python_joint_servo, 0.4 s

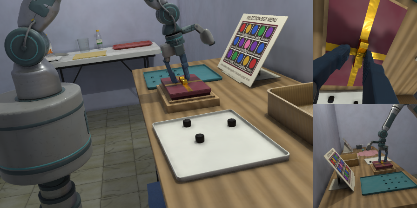R joints 15 31 114 -1 24 95, 555 -142 85, 18 -6 -98, 93 -32 19, 34. Torso joints 157. Base. Camera -7 -1086 376, 39 86 -33, 89 -44 -11
arm.servo_j([0.261, 0.536, 1.982, -0.021, 0.426, 1.655])
arm.gripper.move(0.034)
torso.move(0.157)
base.move(0.000, 0.000, 0.000)

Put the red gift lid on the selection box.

arm.servo_j([0.277, 0.347, 2.013, -0.009, 0.583, 1.628])
arm.gripper.move(0.060)
